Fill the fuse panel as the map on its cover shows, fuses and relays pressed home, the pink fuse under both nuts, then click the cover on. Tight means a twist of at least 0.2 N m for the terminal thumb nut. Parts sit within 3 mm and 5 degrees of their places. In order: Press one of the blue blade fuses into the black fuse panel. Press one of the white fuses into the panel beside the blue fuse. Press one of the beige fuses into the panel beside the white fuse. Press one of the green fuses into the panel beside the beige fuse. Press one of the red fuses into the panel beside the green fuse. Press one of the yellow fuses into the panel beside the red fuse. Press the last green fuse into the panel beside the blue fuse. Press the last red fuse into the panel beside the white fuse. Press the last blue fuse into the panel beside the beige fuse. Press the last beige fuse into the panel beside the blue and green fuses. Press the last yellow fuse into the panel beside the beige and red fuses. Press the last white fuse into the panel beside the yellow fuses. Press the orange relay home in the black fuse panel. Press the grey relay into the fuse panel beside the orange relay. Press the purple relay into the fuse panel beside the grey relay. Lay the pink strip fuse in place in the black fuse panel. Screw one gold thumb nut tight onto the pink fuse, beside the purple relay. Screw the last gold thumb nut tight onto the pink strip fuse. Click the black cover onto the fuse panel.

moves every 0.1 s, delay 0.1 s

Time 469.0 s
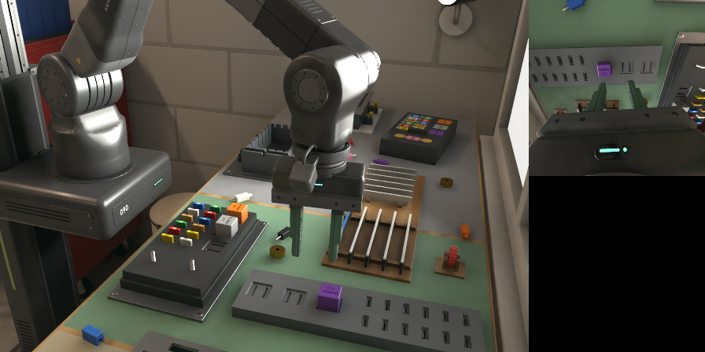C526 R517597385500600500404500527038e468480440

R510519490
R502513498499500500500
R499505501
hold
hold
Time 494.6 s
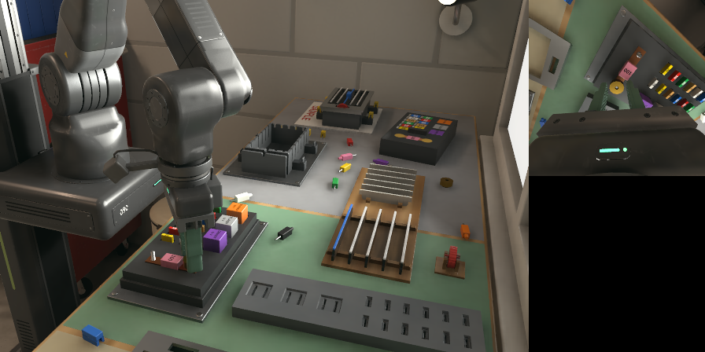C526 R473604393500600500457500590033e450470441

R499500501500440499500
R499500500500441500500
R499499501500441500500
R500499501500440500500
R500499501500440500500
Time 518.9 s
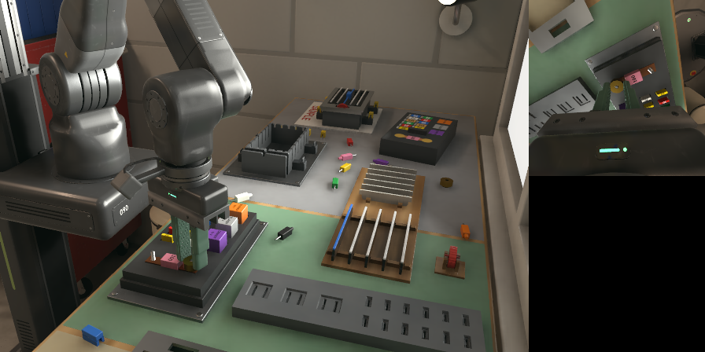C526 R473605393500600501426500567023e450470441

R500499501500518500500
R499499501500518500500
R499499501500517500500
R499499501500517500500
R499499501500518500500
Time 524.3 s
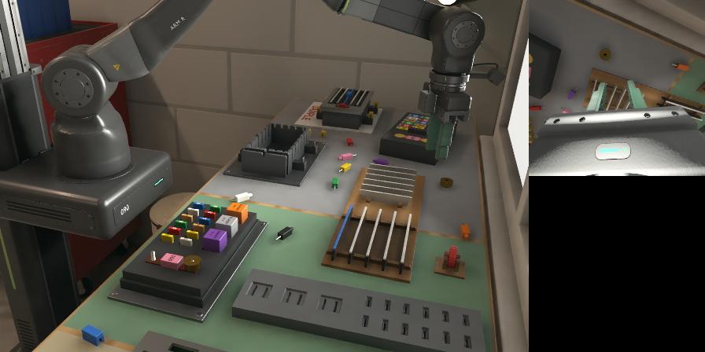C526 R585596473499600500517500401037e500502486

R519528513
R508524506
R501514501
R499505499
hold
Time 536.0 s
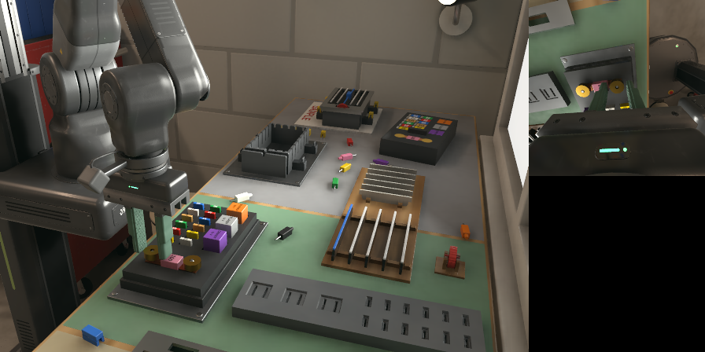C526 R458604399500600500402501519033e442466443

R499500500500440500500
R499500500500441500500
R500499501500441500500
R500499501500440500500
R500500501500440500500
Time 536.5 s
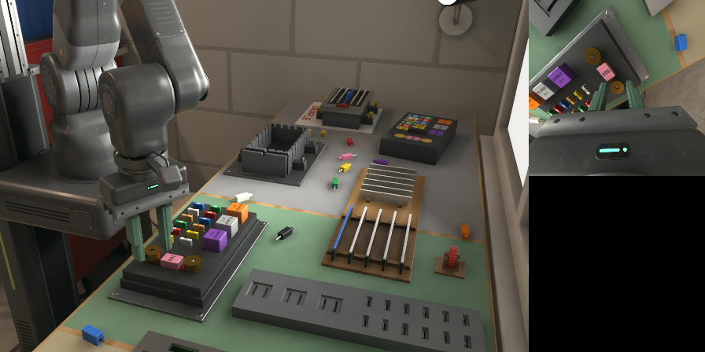C526 R458604399501600501431501427033e442466443

R499500501499440500500
R499499501499440500500
R500499501500440500500
R500500500500445500500
R500500500500466500500
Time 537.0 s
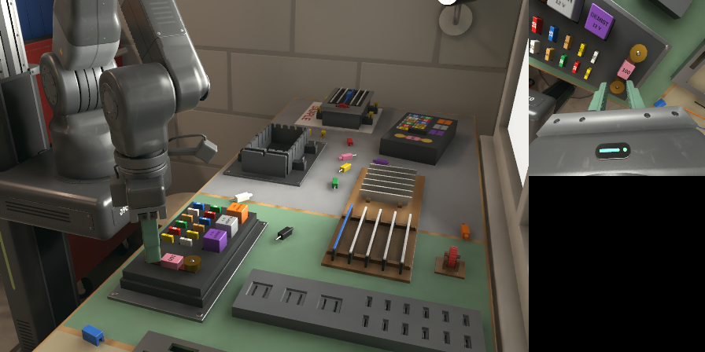C526 R458604399500600501537500407033e442466443

R500499501500487500500
R500499501
hold
R499500501499501500467
hold
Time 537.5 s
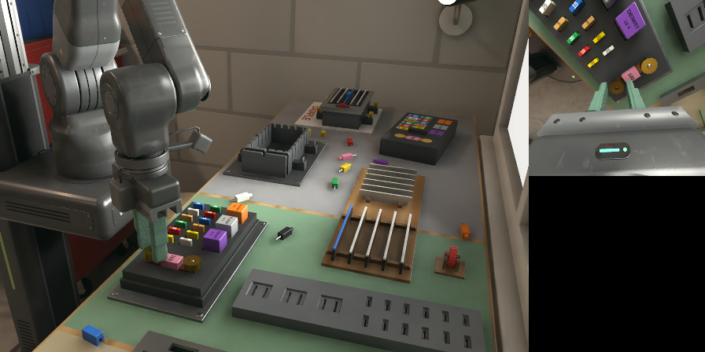C526 R458604399500600501564501423033e442466443

R500499501500500500500
hold
hold
hold
R500499501500504500500
R500499501500525500500
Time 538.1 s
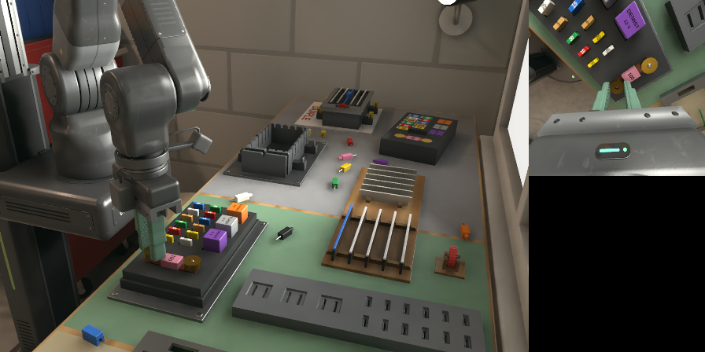C526 R458604399500600500563500422025e442466443

R499499501500547500500
R499499501500558500500
R499499501500560500500
R499499501500560500500
R499499501500560500500
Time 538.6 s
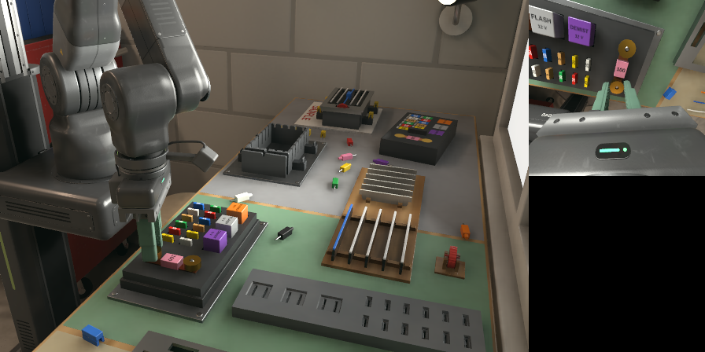C526 R458604399500600500487500401025e442466443

R499499501500560500500
R499499501500559500500
R499499501500559500500
R500499501500560500500
R500499501500560500500
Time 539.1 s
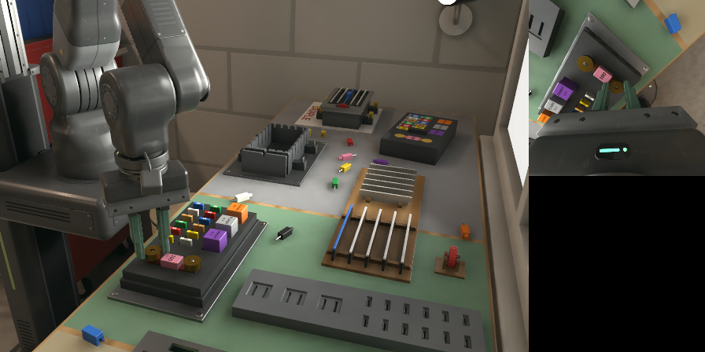C526 R458604399500600500402500479025e442466443

R500499501500560500500
R500499501500560500500
R500499501500560500500
R500499501500560500500
R500499501500560500500
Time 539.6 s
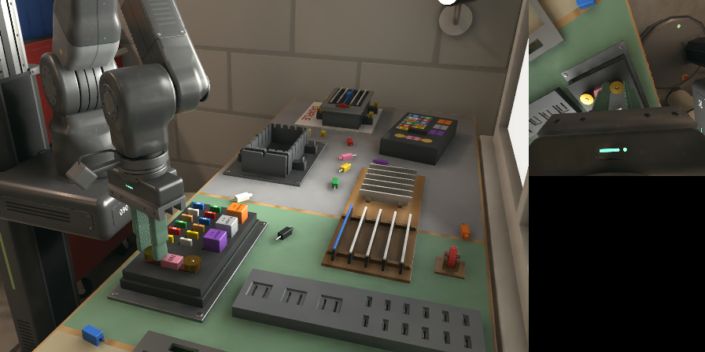C526 R458605399500600500431500572025e442466443

R500499501500559500500
R500499501500559500500
R500500501500560500500
R500500501500556500510
R500499501500535500509
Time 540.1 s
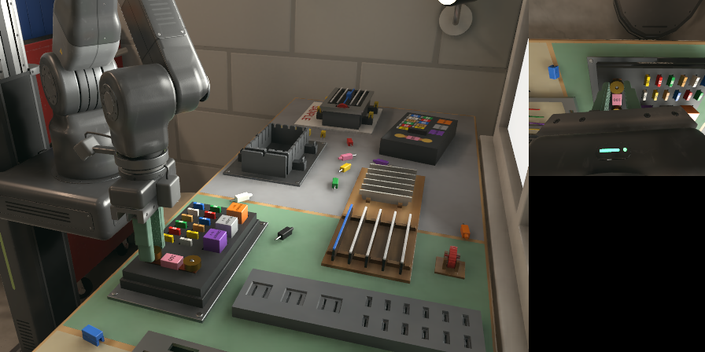C526 R458605399500600500535500594025e442466443

R500499501500513500500
hold
hold
hold
R500500501500495500500
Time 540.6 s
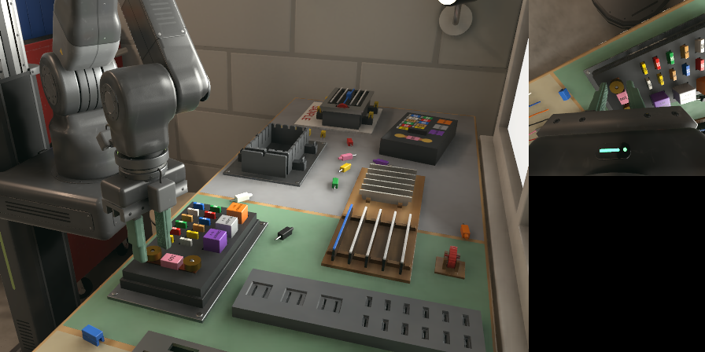C526 R458604399500600500562500578034e442466443

R500500501500475500500
R499499501500453500500
R499498500500442500500
R500499500500440499500
R500500501500440499500
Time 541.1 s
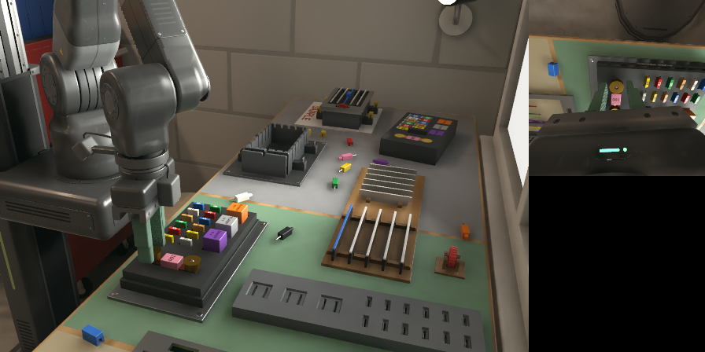C526 R458604399500600500497500600034e442466443

R499500501500441500500
R499499501500441500500
R500499501500440500500
R500499501500440500500
R500500501500440500500
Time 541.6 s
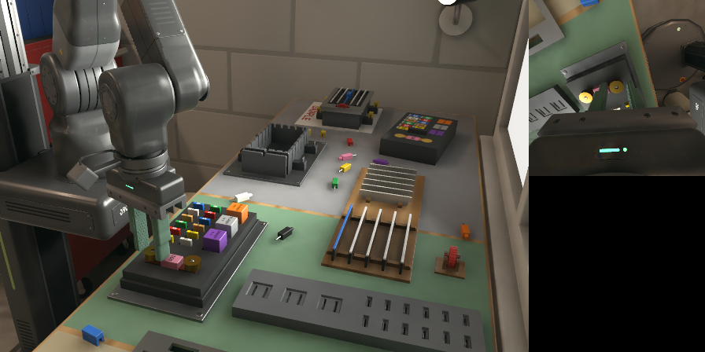C526 R458604399500600500409500540034e442466443

R500500500500440500500
R500499500500440500500
R499499501500441500500
R499499501500441500500
R500500501500440500500
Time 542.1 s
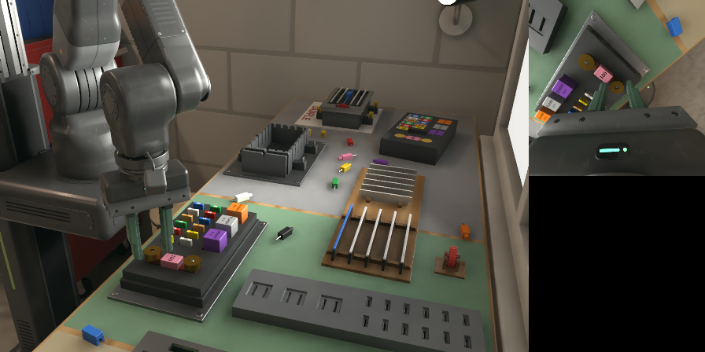C526 R458604399500600501417500444034e442466443

R500500501500440500500
R500499501500440500500
R500499501500440500500
R500499501500440499500
R499500501500441499500
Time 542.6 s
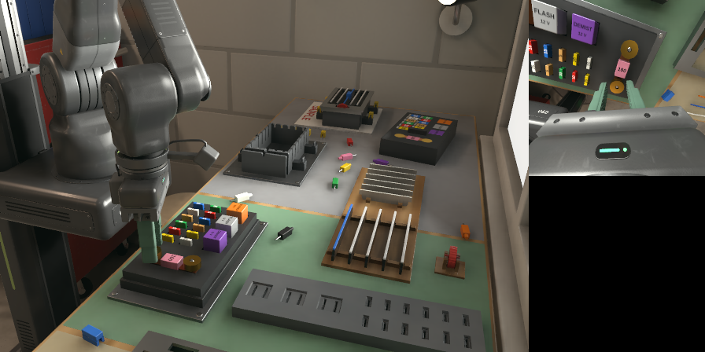C526 R458604399499600500515500401034e442466443

R499500500499441500500
R500500500499440500500
R500499501500440500500
R500499501500444500500
R500499501500465500500
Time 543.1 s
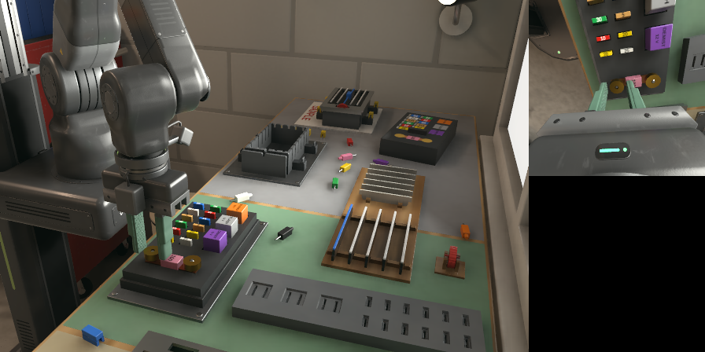C526 R458604399500600500596500470034e442466443

hold
hold
hold
R499500501500500500467
hold
hold
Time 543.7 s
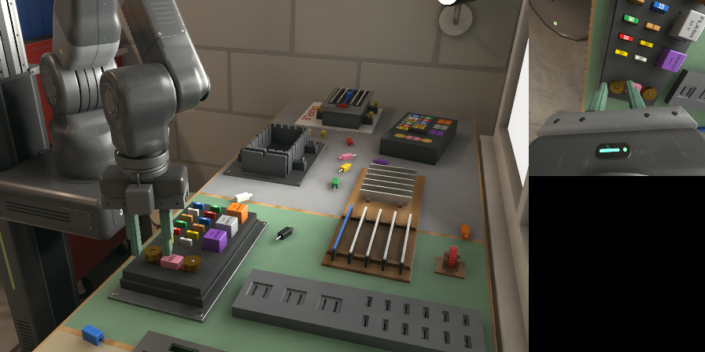C526 R458604399500600500600500501034e442466443

hold
hold
hold
R500499500500513500500
R500499500500537500500
R500499500499554500500
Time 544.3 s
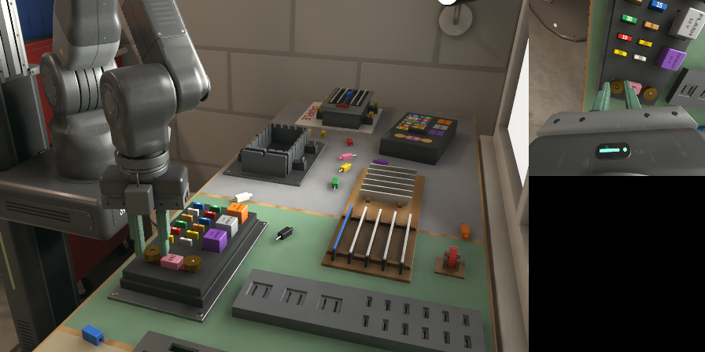C526 R458604399500600500599500486024e442466443

R500499500499559500500
R499499500500560500500
R499499500500560500500
R499499501500560500500
R499499501500559500500
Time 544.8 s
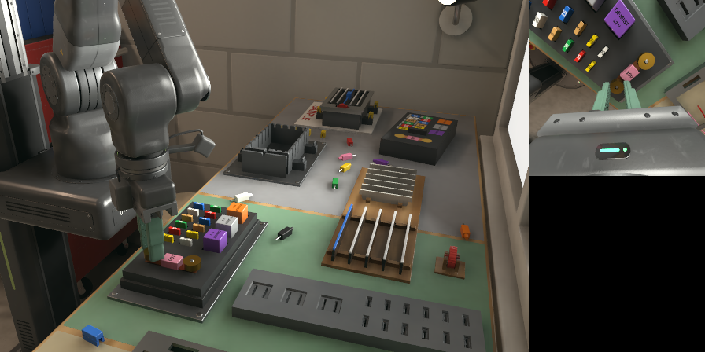C526 R458604399500600500542500409024e442466443

R499499501500559500500
R499499501500560500500
R499499501500560500500
R499499501500560501500
R499499501500560501500
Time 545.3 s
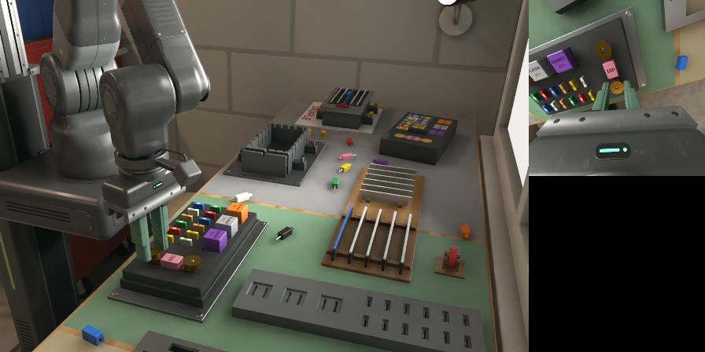C526 R458605399500600500428500430024e442466443

R499499501500560500500
R499499501500560500500
R499499501500559500500
R499499501500559500500
R500499501500560500500
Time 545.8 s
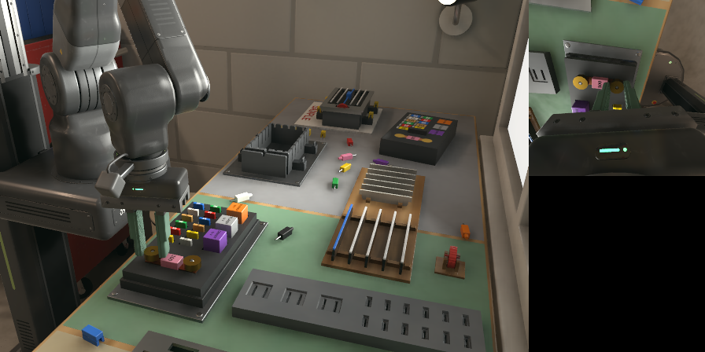C526 R458605399500600501403500524024e442466443

R500499501500560500500
R500499501500560500500
R500499501500560500500
R500499501500560500500
R500499501500560500500
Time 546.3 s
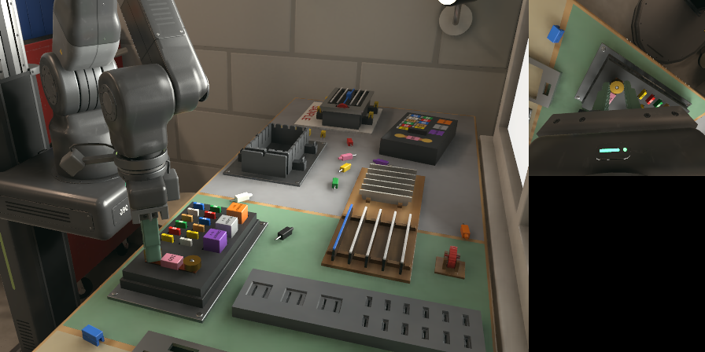C526 R458605399501600500480500598024e442466443

R500499501500559500500
R500499501500546500500
R500499501500523500500
hold
hold
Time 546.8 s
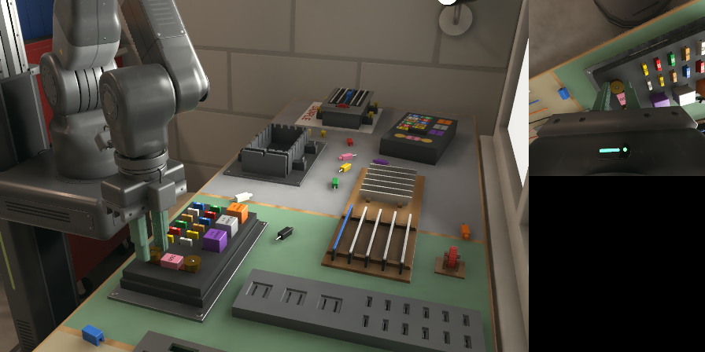C526 R458605399500600500562500578024e442466443

R500499501500500500510
R500499501500500500509
hold
hold
R500500501500496500500
R500499500500476500500
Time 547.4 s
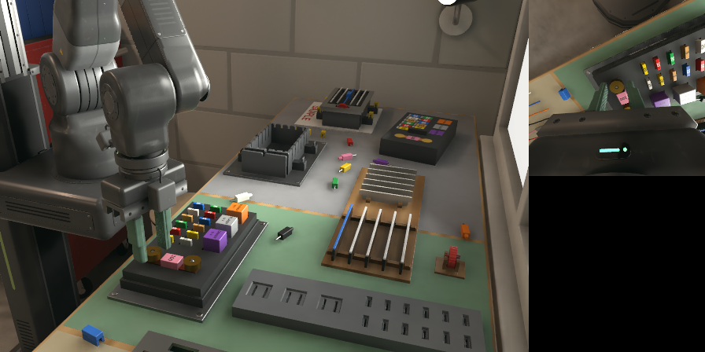C526 R458605399500600500561500579033e442466443

R499499500500454500500
R499499501500445500500
R500499501500443500500
R500499501500443500500
R500500501500443500500
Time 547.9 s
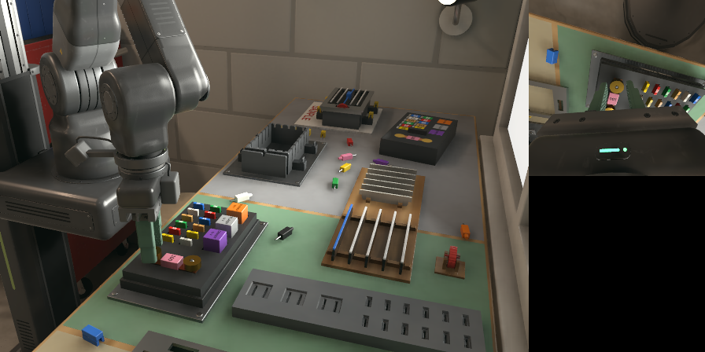C526 R458604399500600500489500599033e442466443

R499500501500443500500
R499499501500443500500
R500499501500443500500
R500500500500443500500
R500500500500443500500
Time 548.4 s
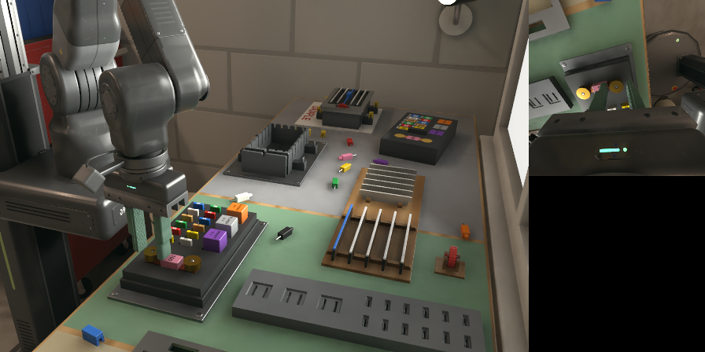C526 R458604399500600500404500527033e442466443

R500499501500443500500
R500499501500442500500
R499499501500442500500
R499500501500443500500
R500500501500443500500
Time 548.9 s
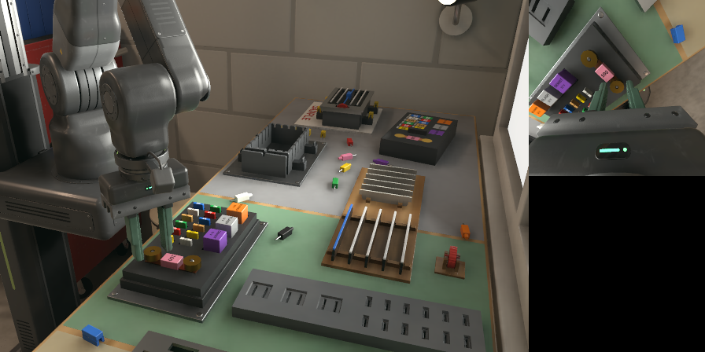C526 R458604399500600500431500428033e442466443

R500500501499443500500
R500499500499443500500
R500499500500443500500
R500499501500443500500
R499500501500443500500
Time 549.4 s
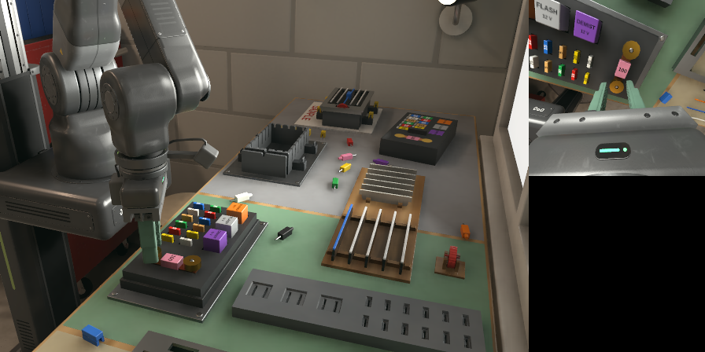C526 R458604399500600500530500405033e442466443

R499499501500447500500
R500499501500467500500
R500499501500488500500
hold
hold
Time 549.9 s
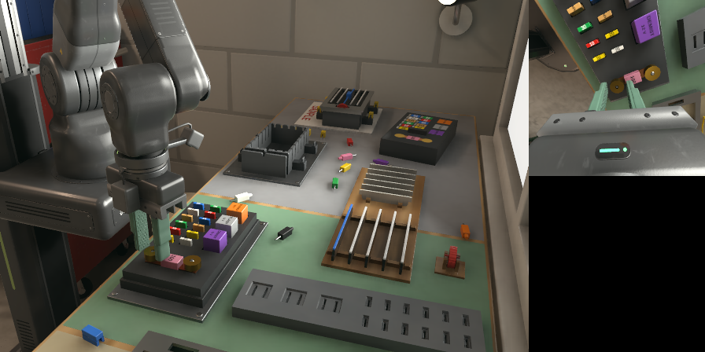C526 R458604399500600500580500440033e442466443

R500500500499500500467
hold
hold
hold
hold
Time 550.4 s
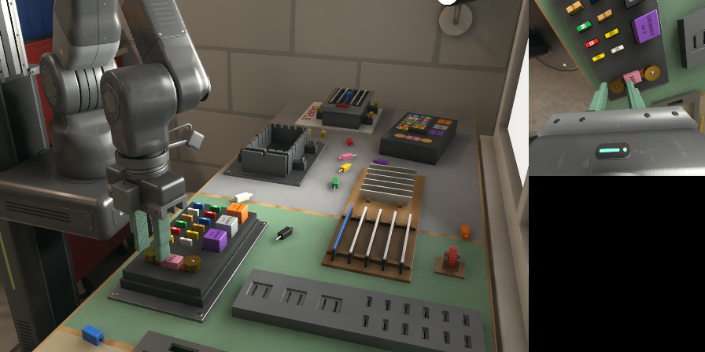C526 R458604399500600499580500440025e442466443

hold
R500499501500504500500
R500499501500524499500
R500499501500545499500
R500499501500555500500
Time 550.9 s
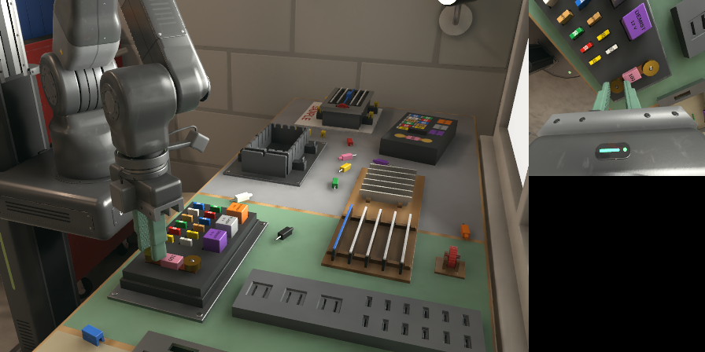C526 R458604399500600500555500416024e442466443

R500499501500557500500
R500499501500558500500
R500499501500558500500
R500499501500557500500
R500499501499557500500
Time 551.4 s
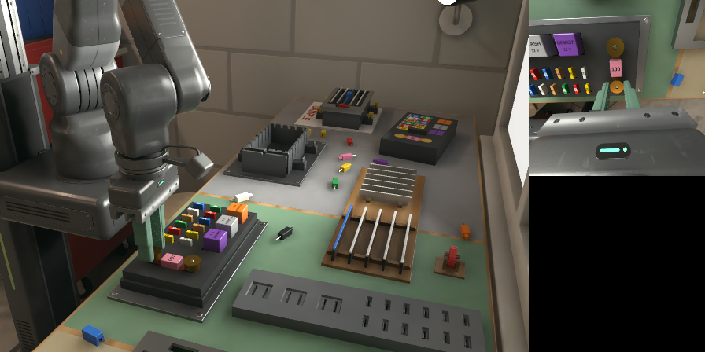C526 R458605399499600500462500408024e442466443

R500499501499557500500
R500499501500557500500
R500499500500557500500
R500499500499557500500
R500499500499558500500
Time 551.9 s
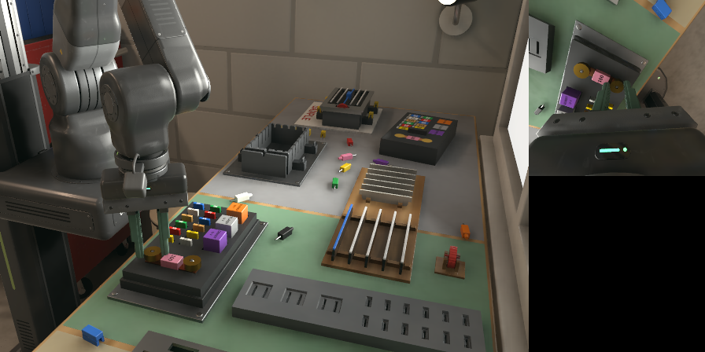C526 R458605399500600501400500500024e442466443

R500499500500558500500
R500499501500557500500
R500499500500557500500
R500499500500557500500
R499500501500557500500
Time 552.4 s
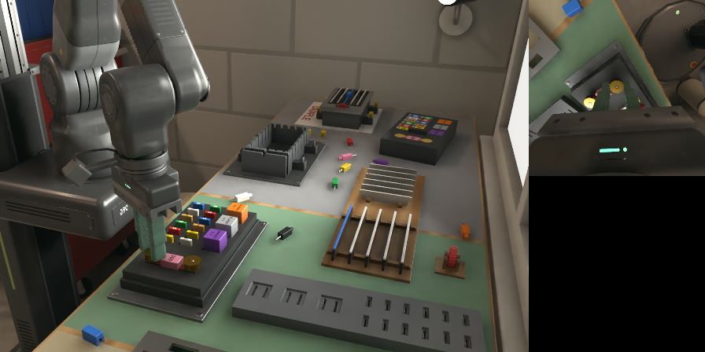C526 R458605399500600500444500583024e442466443

R499500501500557501500
R499500501500558501500
R499500501500558500500
R499500501500553500500
R499500501500533500500
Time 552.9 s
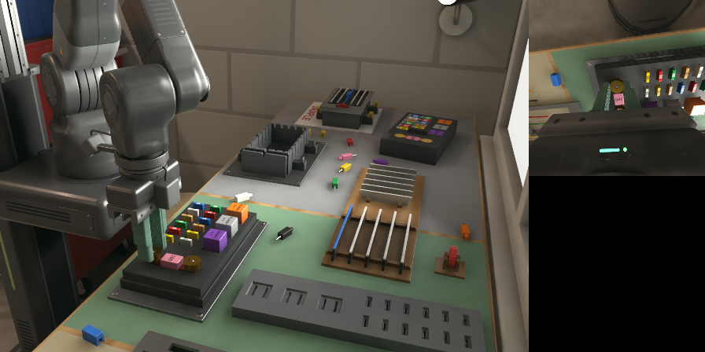C526 R458605399500600500546500589024e442466443

R499500501500512500500
hold
hold
R499499501500500500510
R499499501500500500509
hold
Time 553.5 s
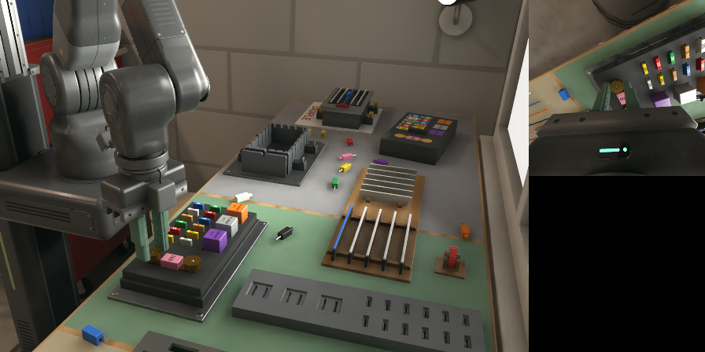C526 R458605399500600500562500578024e442466443

hold
R500500501500496500500
R500500501500475500500
R500499500500453500500
R500499500500442500500
